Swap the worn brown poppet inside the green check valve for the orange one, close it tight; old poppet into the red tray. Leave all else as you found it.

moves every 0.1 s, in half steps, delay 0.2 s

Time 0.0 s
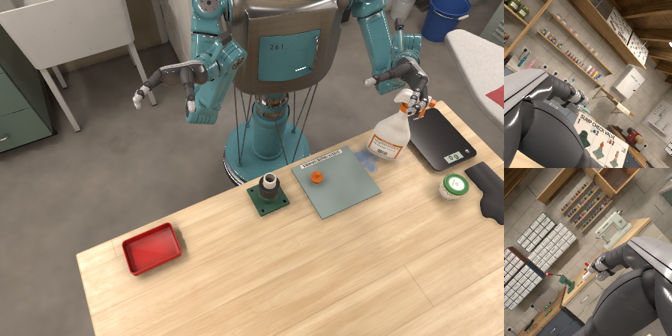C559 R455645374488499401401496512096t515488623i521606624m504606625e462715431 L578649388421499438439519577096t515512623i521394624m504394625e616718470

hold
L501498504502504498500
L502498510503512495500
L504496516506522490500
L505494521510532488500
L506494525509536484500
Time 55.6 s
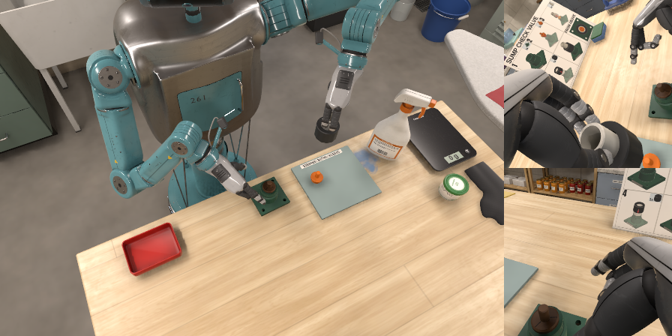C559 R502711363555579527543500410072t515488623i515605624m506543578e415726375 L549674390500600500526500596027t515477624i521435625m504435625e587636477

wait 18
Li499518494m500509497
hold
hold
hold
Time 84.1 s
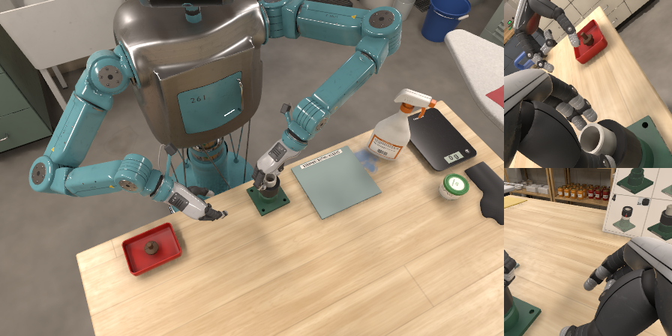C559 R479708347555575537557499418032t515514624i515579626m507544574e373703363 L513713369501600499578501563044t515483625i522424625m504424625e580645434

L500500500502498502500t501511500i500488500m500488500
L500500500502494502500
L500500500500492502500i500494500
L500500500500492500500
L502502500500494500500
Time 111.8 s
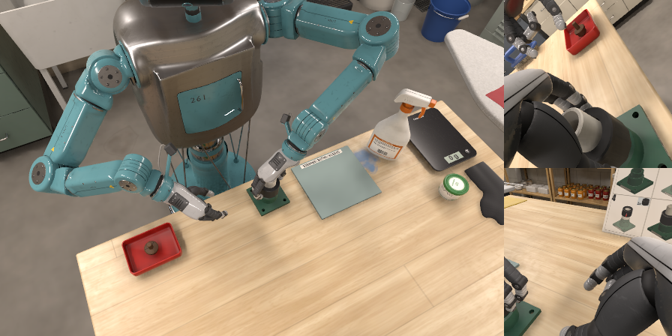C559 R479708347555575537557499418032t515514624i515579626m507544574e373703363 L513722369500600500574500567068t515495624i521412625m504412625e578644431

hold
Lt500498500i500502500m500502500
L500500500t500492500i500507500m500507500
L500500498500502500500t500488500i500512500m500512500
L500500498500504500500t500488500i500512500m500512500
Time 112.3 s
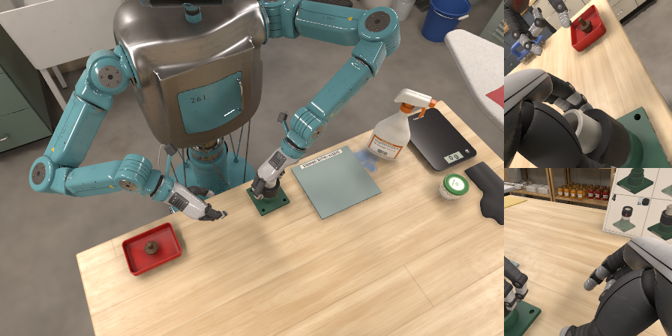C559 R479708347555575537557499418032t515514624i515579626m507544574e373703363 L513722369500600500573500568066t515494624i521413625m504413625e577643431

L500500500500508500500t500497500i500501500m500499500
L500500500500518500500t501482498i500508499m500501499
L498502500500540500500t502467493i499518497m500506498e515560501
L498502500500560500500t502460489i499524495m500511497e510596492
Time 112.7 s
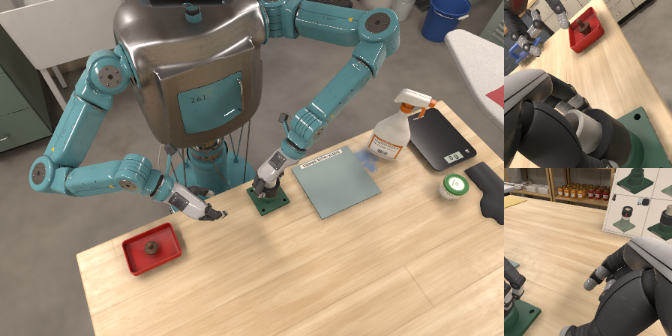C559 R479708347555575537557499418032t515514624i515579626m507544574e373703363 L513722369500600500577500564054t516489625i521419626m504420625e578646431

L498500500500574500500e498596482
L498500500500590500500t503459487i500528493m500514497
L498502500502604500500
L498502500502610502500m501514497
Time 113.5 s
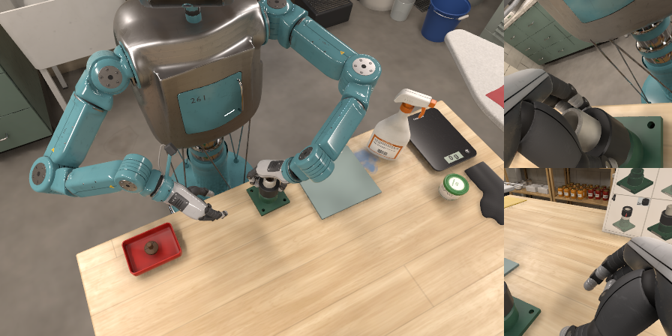C559 R479708347555575537557499418032t515514624i515579626m507544574e373703363 L514722369499600500584501446050t516486624i521420625m504421625e563667412

L500502502502612498500t502463490i499524495m500512498e422486456
L500502502500610498500t503464491m500511498e433474466
L500502502500610498500t503465491i499523495
L502502502500612498500t502466491
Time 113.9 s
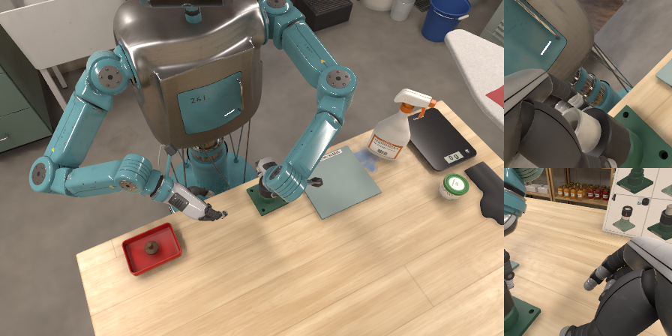C559 R479708347555575537557499418032t515514624i515579626m507544574e373703363 L514722369499600500518500402050t515486624i521420625m504421625e548663402

L502502502500604498500t502466492i499522496m501510498
L502502502500566498500
hold
L502502502500504498500
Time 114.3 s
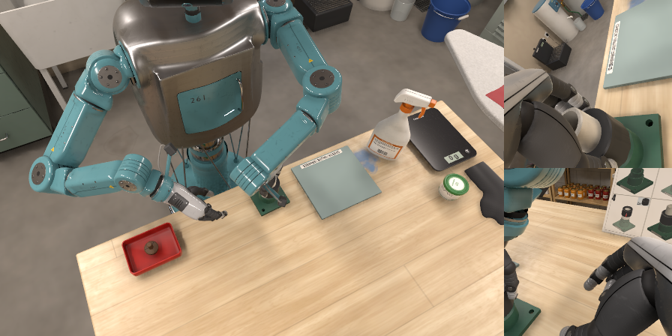C559 R479708347555575538557499418032t515514624i515579626m507544574e373703363 L514722369499600500445500416051t516487624i521421625m504422625e543661401

hold
L500500500500500500500t502464491
hold
hold
hold
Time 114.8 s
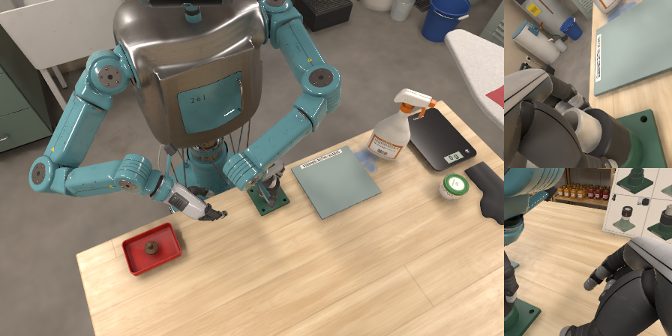C559 R479708347555575538557499418032t515514624i515579626m507544574e373703363 L514722369499600501442500419051t515487624i521421625m504422625e543661400

L502502502t502469493i499519496m500509498
L502502502500498498500t501487498i500508499m500504499
L502502502500492498500t500501500i500499500m500499500
L502502502500482498500t500501500
L500502500500446500500t500501500i500498500m500498500
L500502500500410500500t501500500i500497500m500497500e513502505
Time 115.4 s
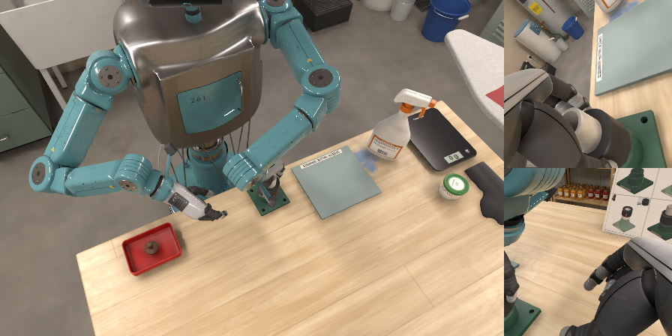C559 R479708347555575537557499418032t515514624i515579626m507544574e373703363 L514722369500600500445500417054t515489624i521420625m504421625e543661400

L500500500500394500500t501503500i500495500m500495500e529496512
L498498500500390500500t501508500i500491500m500492500
L498500500500388500500t500506500i500495500m500494500e562508529
L500500500500390500500t500502500
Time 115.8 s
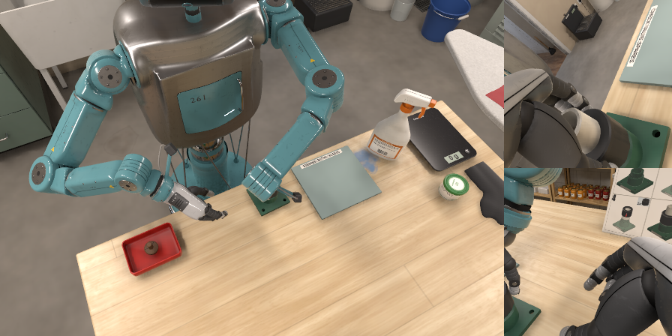C559 R479708347555575538557499418032t515514624i515579626m507544574e373704363 L514722369500600500507500400060t515492624i521416625m504417625e549663403

L500498500500390500500
L498498500498390502500t500498500
L498498498498390502500e581496570
L500498498500390500500
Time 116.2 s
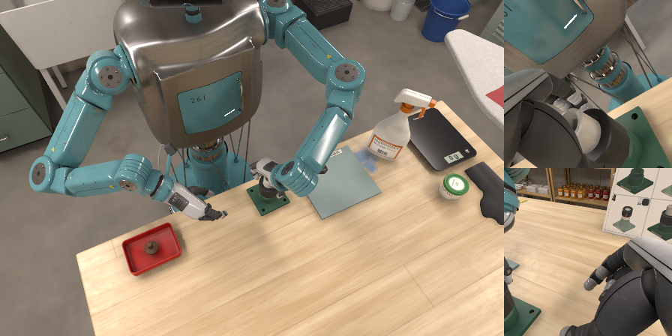C559 R479708347555575538557499418032t515514624i515579626m507544574e373704363 L513722369501600500578499438068t515496624i521412625m504412625e565664413

L500498500500388500500e563472570
L500498500498392500500
L500498500497410503500
L498498498497428503500e512442528
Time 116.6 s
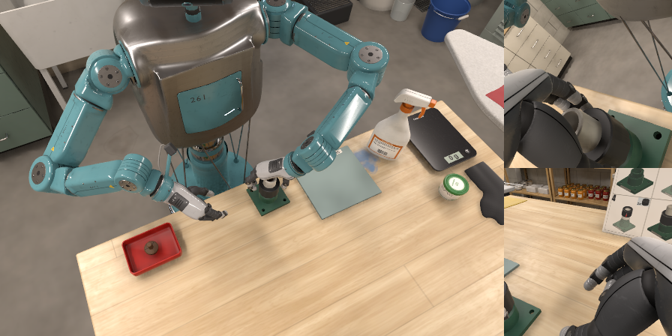C559 R479708347555575538557499418032t515514624i515579626m507544574e373703363 L513722369502600501599498516068t515495624i521412625m504412625e578658427

L498500498498436500500
L498498500500452500500
L498498502500476502500
hold
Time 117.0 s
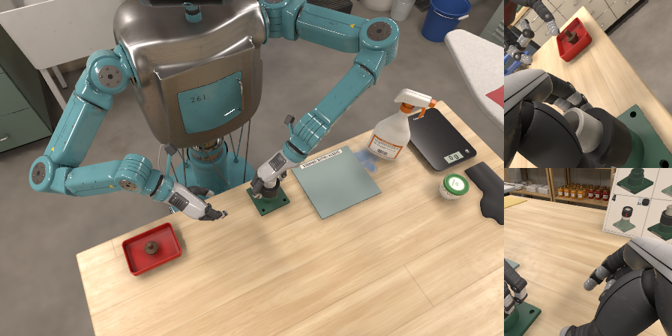C559 R479708347555575537557499418032t515514624i515579626m507544574e373703363 L513722369501600500577499564068t515495624i521412625m504412625e578646431

hold
hold
L498500500500502500500t500494500i500506500m500506500
Lt500488500i500511500m500511500
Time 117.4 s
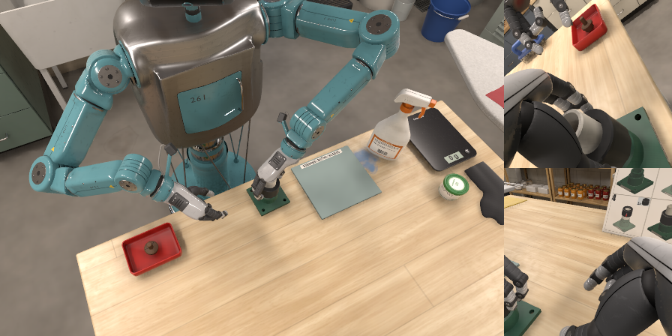C559 R479708347555575537557499418032t515514624i515579626m507544574e373703363 L513722369500600500573500569068t515495624i521412625m504412625e578646431

L500500500500502500500t500488500i500512500m500512500
L500500500500504500500t500501500i500512500m500511500
L500502500500508500500t500490499i499504499m500500499
L500506500500518500500t501473496i499513498m500504498
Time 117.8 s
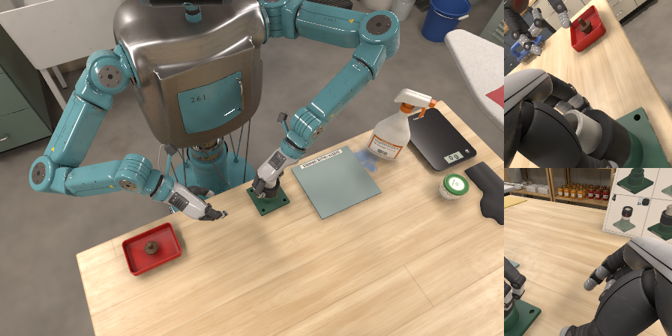C559 R479708347555575537557499418032t515514624i515579626m507544574e373703363 L513722369500600500574500567053t516490625i522421626m504422626e578646431

L500506502500540500500t502457489i499521495m501508497e510560498
L500506500500562500500i499522495m501510497e506588490
L500508500500576500500t503457488i499526494m501514497
L500510500500588500500
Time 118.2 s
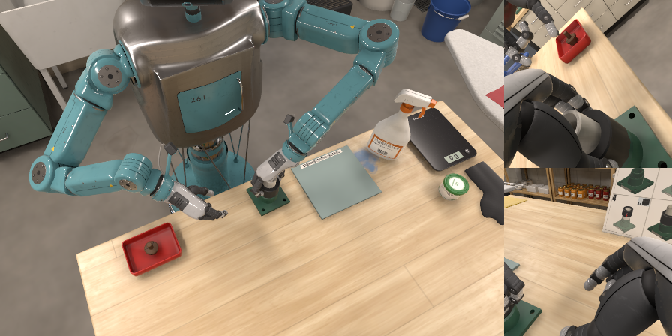C559 R479708347555575537557499418032t515514624i515579626m507544574e373704363 L513722369500600500590500544051t516487624i521422625m504421625e580657431

L498512500500582500500
L498512500500548502500t502458487
hold
hold
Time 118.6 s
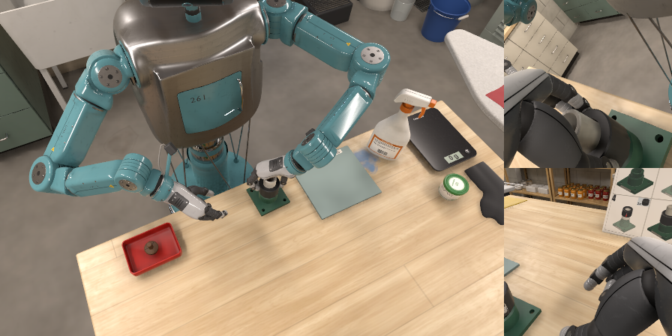C559 R479708347555575537557499418032t515514624i515579626m507544574e373704363 L513722369500600500600500494050t517488625i521422625m504422625e575665424

L498514500502516500500
L498518500502532500500
L498520500502538500500e473510473
L498522500500538500500e473508473
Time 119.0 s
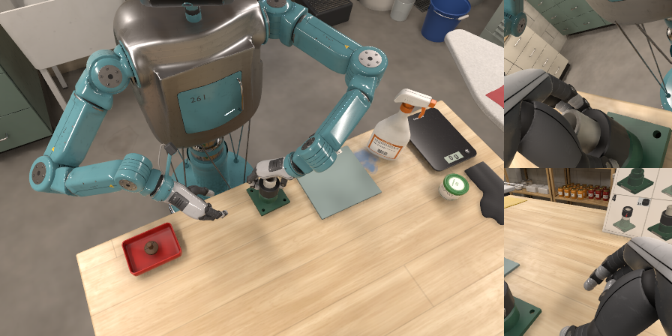C559 R479708347555575537557499418032t515514624i515579626m507544574e373704363 L513722369500600500598500482050t517488624i521422625m504422625e573666421

L498522500500538500500
L500520500502538498500
L498520500502534498500
L498520500502528500500
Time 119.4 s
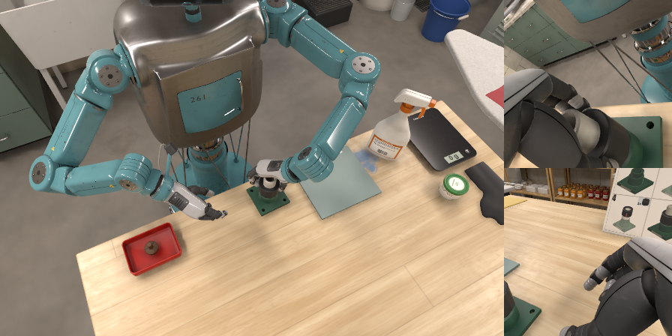C559 R479708347555575537557499418032t515514624i515579626m507544574e373703363 L513723369500600500590500456050t517487624i521422625m504422625e568666416

L500520500500526500500
L498520500500524498500
L498520500500522498500
L498520500502518500500
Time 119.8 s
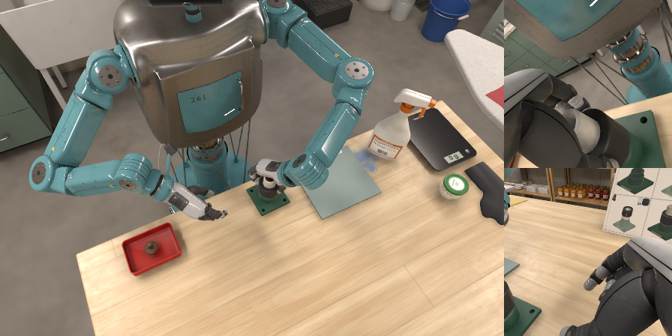C559 R479708347555575537557499418032t515514624i515579626m507544574e373703363 L513723369499600500580500440050t517488624i521422625m504422625e564667413

L498520500502516500500
L498520500500516498500
L498520500500516498500e485500489
L498520500502514498500
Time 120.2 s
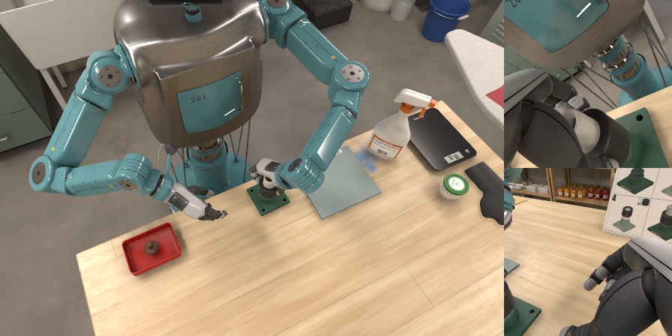C559 R479708347555575537557499418032t515514624i515579626m507544574e373703363 L513723369499600500572500431050t517488624i521422625m504422625e561667411

L498520500502514500500
L498520500500516500500
L498520500500516498500
L498520500500516498500
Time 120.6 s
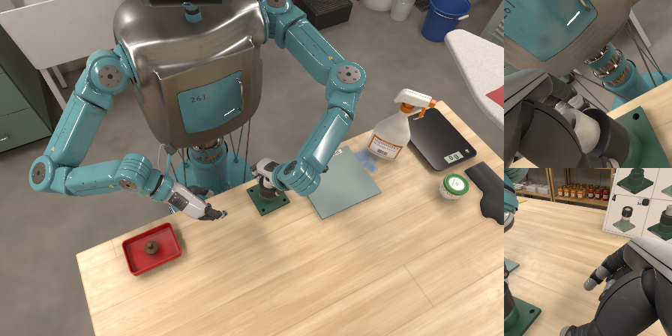C559 R479708347555575537557499418032t515514624i515579626m507544574e373703363 L513723369499600500564500423050t517488624i521422625m504422625e559666409

L498520500500516500500
L498520500502514500500
hold
L498520500500504498500
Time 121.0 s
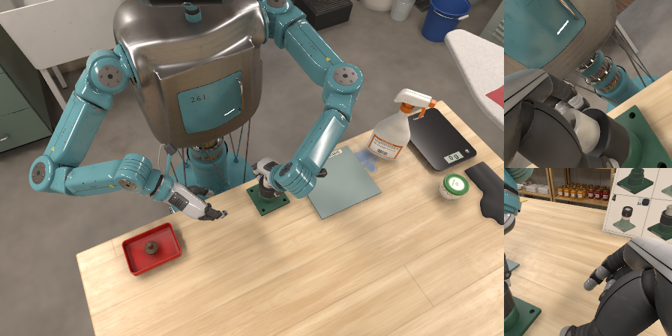C559 R479708347555575537557499418032t515514624i515579626m507544574e373703363 L513723369499600500556500417050t517488624i521422625m504422625e556666407

hold
hold
L498520500500506500500
L498522500500512500500
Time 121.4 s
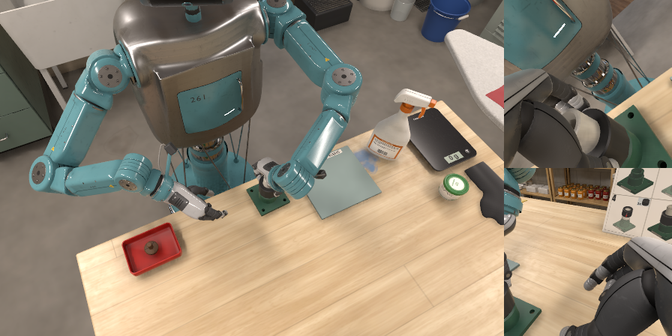C559 R479708347555575537557499418032t515514624i515579626m507544574e373703363 L513723369500600500554500416050t517487624i521422625m504422625e556666407

L498522500502516500500
L498520502502516498500
L498522502500516498500
L498520502500516500500
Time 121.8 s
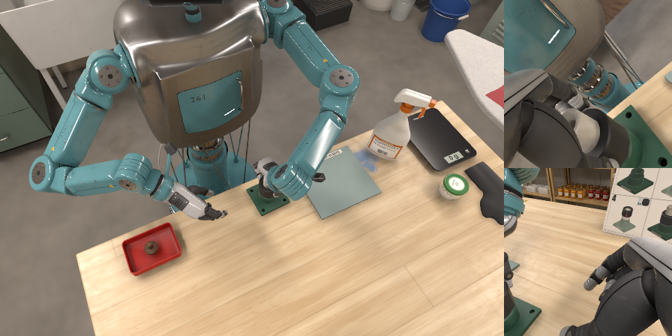C559 R479708347555575537557499418032t515514624i515579626m507544574e373703363 L514723369500600500546500411050t517488624i521422625m504422625e554666406

L498520502500516500500
L498520502500516500500
L500520502502516498500
L500520502502516498500
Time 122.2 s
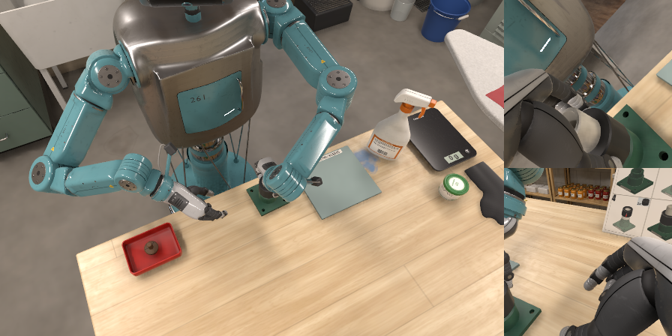C559 R479708347555575537557499418032t515514624i515579626m507544574e373703363 L513723369499600499536500407050t521488624i520422625m504423624e552666405

L500520502500514500500t498458487
L500520502500510500500
L502520502502508500500e493502497
L503520503502508500500
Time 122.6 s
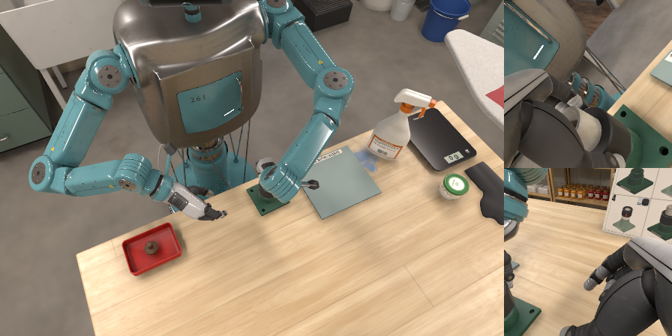C559 R479708347555575537557499418032t515514624i515579626m507544574e373703363 L513723369500600499529499404049t525487624i520422625m503424624e551666404

L503518503500508500500
L503518503500510500500
hold
L502518502502508498500
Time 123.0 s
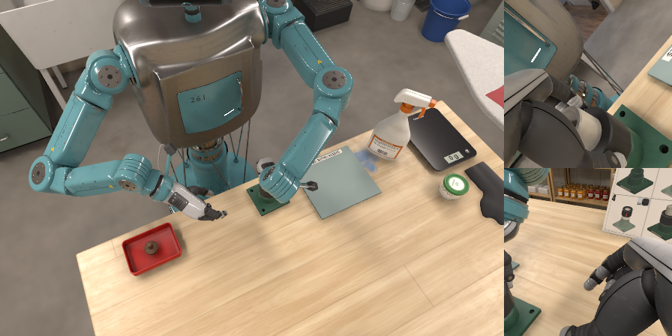C559 R479708347555575537557499418032t515514624i515579626m507544574e373703363 L513723369499600499526500403049t526487624i519422625m503424624e550665404

L502518502502508498500
L503518503502510500500
hold
L505518503500508500500
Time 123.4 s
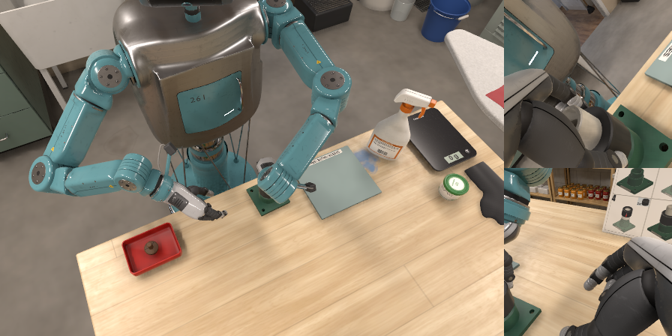C559 R479708347555575537557499418032t515514624i515579626m507544574e373703363 L513723369500600500522500402048t527487624i519422625m503425624e549665403

L502500500500500500500
hold
hold
hold
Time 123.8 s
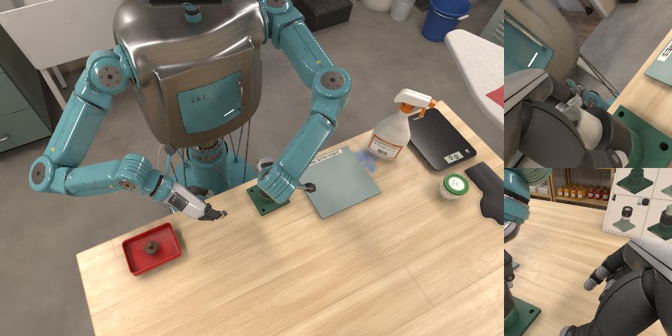C559 R479708347555575538557499418032t515514624i515579626m507544574e373704363 L513723369500600500523500403049t527486624i519421625m503424625e549665404

hold
L500502500500488500500
L500502500500476500500
L500502500500482500500
Lt498459488i500527493m501513496
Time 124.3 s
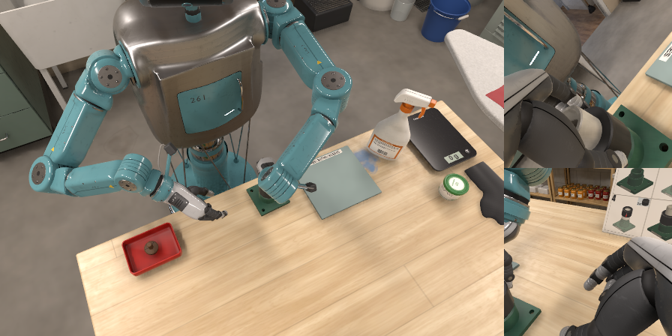C559 R479708347555575537557499418032t515514624i515579626m507544574e373703363 L513723369500600500529500404049t525486624i520421625m504423625e551666404

hold
hold
Lt500468493i500521496m500510498
L498502500500498500500t500489499i500507499m500504499
Lt500501500i500499500m500499500
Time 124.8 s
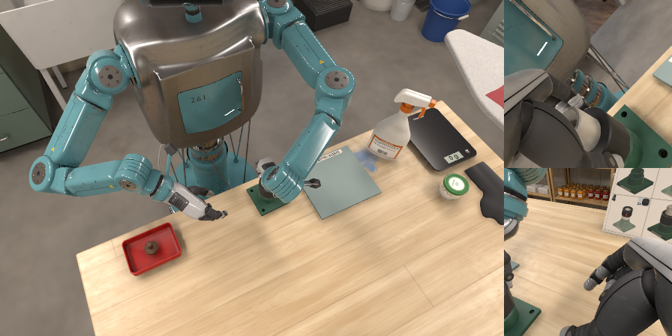C559 R479708347555575537557499418032t515514624i515579626m507544574e373703363 L513723369500600500534500406050t523487624i521421625m504423625e552666405

L498498500500498500500i500498500m500498500
L498482500t500501500i500498500m500498500
L500460500t500501500i500498500m500497500
L500436502500498500500t499505499i500495500m500495500e504462501
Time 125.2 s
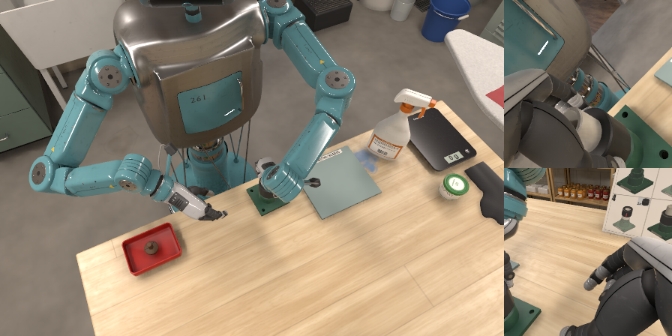C559 R479708347555575538557499418032t515514624i515579626m507544574e373703363 L513721369500600500536500407055t523490624i521419625m504421625e552665405

L504420507502498498500t495509499i500490500m500489500e507454505
L514418526505496487500t494512500i500486500m500486500e512446510
L525426546511492475500t495508501i500490500m500490500e516432517
L532438562513490468500t497503501i500496500e521436522
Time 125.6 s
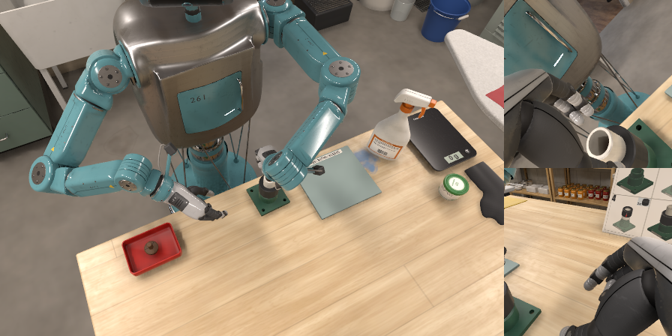C559 R479708347555575538557499418032t515514624i515579626m507544574e373703363 L514706372504600501537500407073t519498624i521410626m504411625e554656406

L537448572517488465500t498500500e525446527
L539456573519488465500e522456526
Re500502500 L538458569519490465500e512446526
L532464560518490469500e507452523
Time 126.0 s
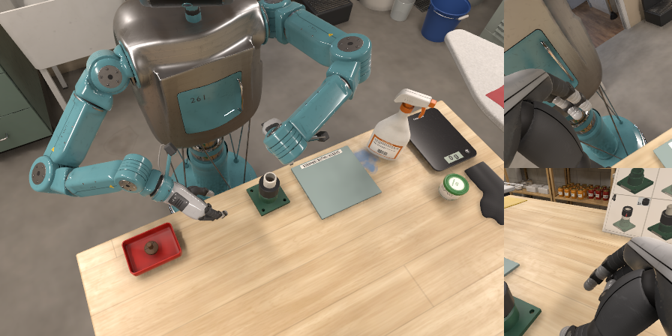C559 R479708347555575538557499418032t515514624i515579626m507544574e373704363 L523693387528595513545499411080t516501624i521405626m504406625e559643412

L528468551515490474500e509466521
L523476540512492481500e510478518
L517484529509496486500
L510492516506498492500
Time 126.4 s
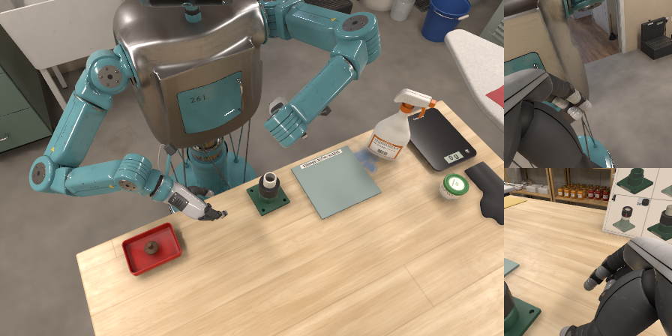C559 R479708347555575537557499418032t515514624i515579626m507544574e373704363 L529686399544586525550499414080t516501624i521406626m504406625e561635417

hold
L500500500
hold
hold
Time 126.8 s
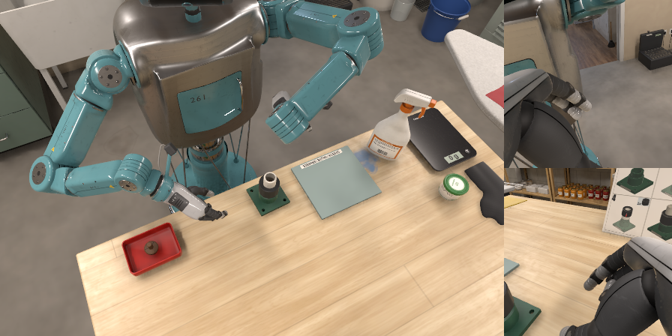C559 R479708347555575537557499418032t515514624i515579626m507544574e373704363 L531685401547584528551500414080t516501624i521406626m504406625e561634417

hold
hold
hold
hold
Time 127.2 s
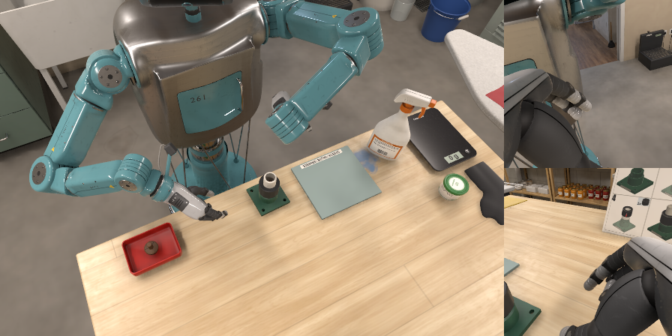C559 R479708347555575537557499418032t515514624i515579626m507544574e373704363 L531685401547584528551500414080t516501624i521406626m504406625e561634417

hold
hold
hold
hold
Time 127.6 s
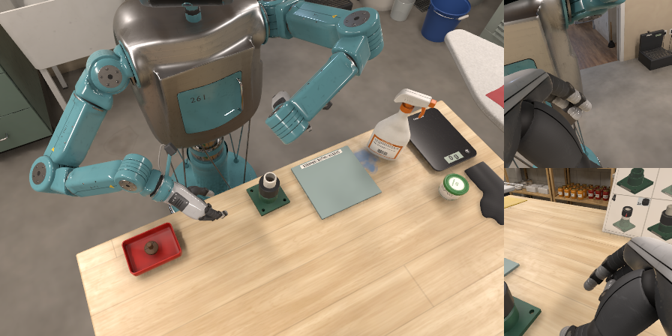C559 R479708347555575537557499418032t515514624i515579626m507544574e373704363 L531685401547584528551500414080t516501624i521406626m504406625e561634417

done
